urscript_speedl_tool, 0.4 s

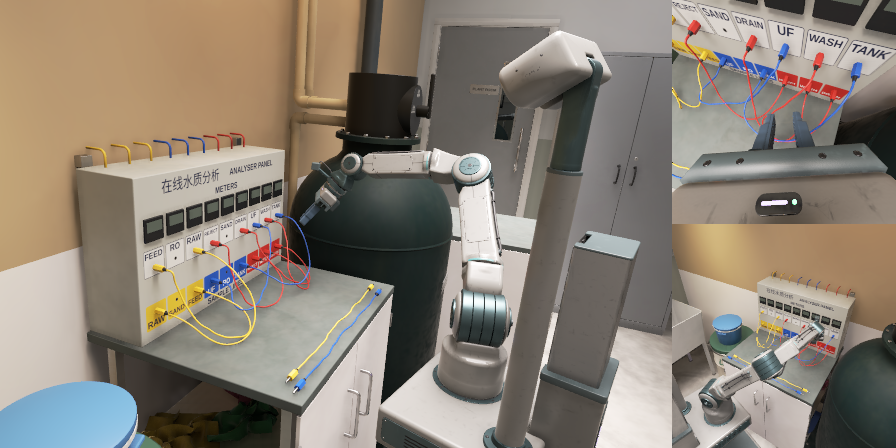R -71 389 1373, -64 77 -1, -2 -1 100, 25. Base. Camera 605, 2 28 96, 100 -7 0

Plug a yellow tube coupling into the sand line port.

speedl(in_tool([-0.040, -0.241, 0.026, 0.33, 0.00, -0.43]), a=5)
rq_move(198)
set_base([0.000, 0.000, 0.000])
